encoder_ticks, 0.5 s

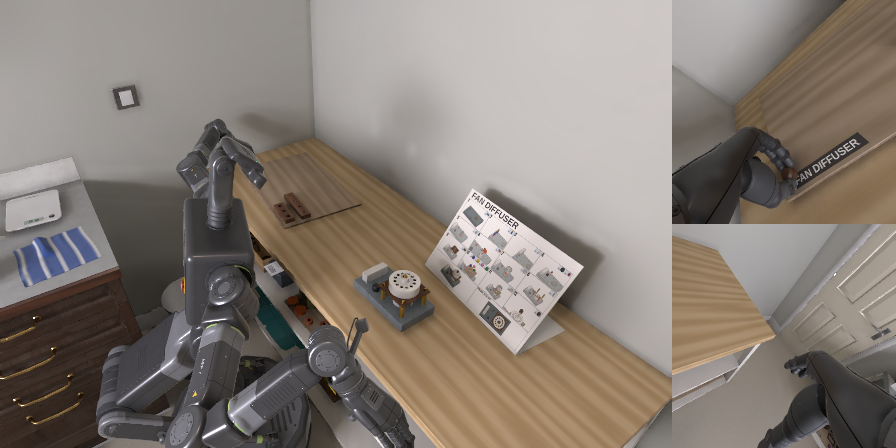R joints 119 112 -72 114 -109 97 -141, 298 -602 184, 0 0 -100, 70 -72 0, 96, tips 15 -12 123, 21 106 124, 4 106 125, -13 107 122, -28 104 102. L joints 128 109 -95 45 99 -76 -55, 198 828 31, 0 0 -100, -98 -21 0, 14, tips 15 -32 125, 24 -60 126, 6 -62 125, -10 -40 64, -21 -40 57. Torso joints 164. Base. Camera 90 -1040 1033, 22 78 -59, 96 -28 -1
3399,3317,1225,3341,808,3148,449,96,15,-12,123,21,106,124,4,106,125,-13,107,122,-28,104,102,3502,3289,967,2556,3176,1184,1421,14,15,-32,125,24,-60,126,6,-62,125,-10,-40,64,-21,-40,57,164,0,0,2048

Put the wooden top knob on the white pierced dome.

3399,3317,1225,3341,808,3148,449,96,15,-12,123,21,106,124,4,106,125,-13,107,122,-28,104,102,3460,3319,1060,2679,3148,1130,1490,0,16,-44,121,23,-53,124,6,-57,123,-10,-41,58,-21,-41,54,164,0,0,2048
